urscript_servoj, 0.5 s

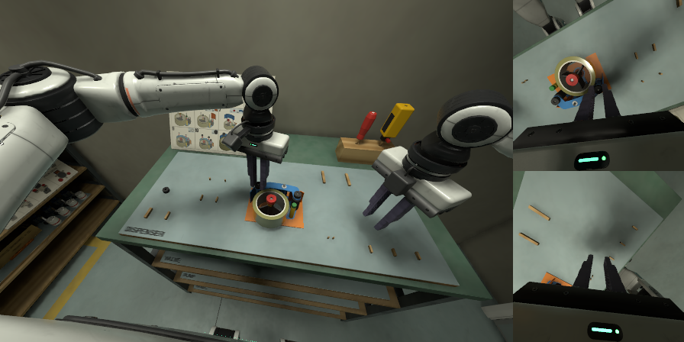R joints 94 58 -89 118 95 -93 125, 394 -246 93, -1 0 -100, -91 -42 0, 27. L joints 97 19 -94 90 97 -88 -127, 467 47 92, 0 -1 -100, 30 95 -1, 19. Torso joints 344. Base. Head 8 45. Camera 150 10 465, 70 9 -71, 13 -99 0
servoj([1.6488, 1.0207, -1.5500, 2.0656, 1.6525, -1.6310, 2.1879]) # right
rq_move(202) # right
servoj([1.7016, 0.3379, -1.6390, 1.5727, 1.6933, -1.5364, -2.2213]) # left
rq_move(218) # left
set_torso([0.344])
set_base([0.000, 0.000, 0.0000])
set_head([0.1311, 0.7926])

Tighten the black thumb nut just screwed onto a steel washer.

servoj([1.7048, 0.3321, -1.6405, 1.5672, 1.6948, -1.5449, -2.2212]) # left
rq_move(188) # left
set_base([0.000, 0.000, -0.0002])
